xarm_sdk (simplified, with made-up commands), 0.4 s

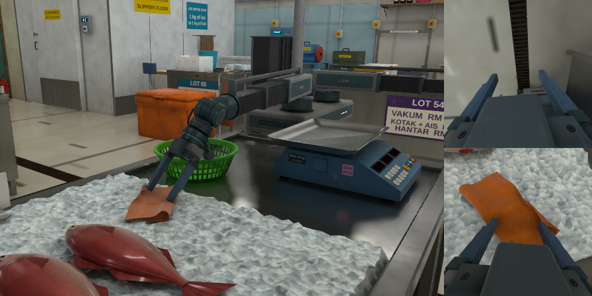R 125 -1087 808, -16 -63 -76, -98 22 2, 80. L 793 170 750, 0 0 -100, 0 -100 0, 80. Camera 776 -1746 1168, -56 79 -26, 81 58 1
right.set_servo_cartesian([124.7, -1087.2, 807.9, 178.6, -40.8, -101.6])
right.set_gripper_position(846)
left.set_servo_cartesian([792.7, 170.0, 750.2, -179.9, 0.1, 0.0])
left.set_gripper_position(850)

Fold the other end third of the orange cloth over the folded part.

right.set_servo_cartesian([127.1, -1086.7, 806.9, 179.5, -40.4, -106.0])
left.set_servo_cartesian([792.7, 169.9, 750.0, -180.0, 0.1, 0.0])
